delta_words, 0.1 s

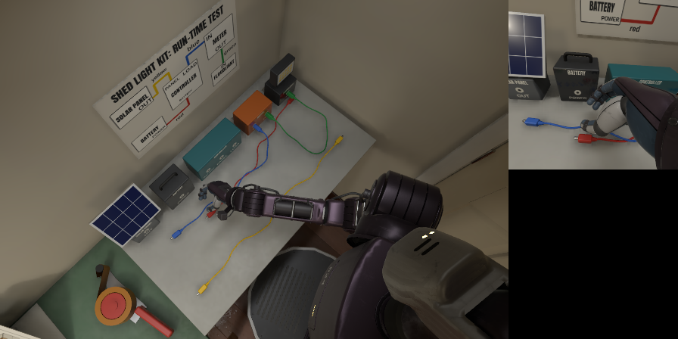R -142 999 250, -51 82 -27, -46 0 89, 26, tips 12 20 104, 20 59 105, 5 59 105, -8 34 56, -18 33 50. Base. Camera 1075, 0 94 33, 100 0 0

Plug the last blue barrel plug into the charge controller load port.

R left 34 down 4 near 33 tipaway 4 ccw 7 tipleft 1t500500500i500500500m500500500r500500500l500500500
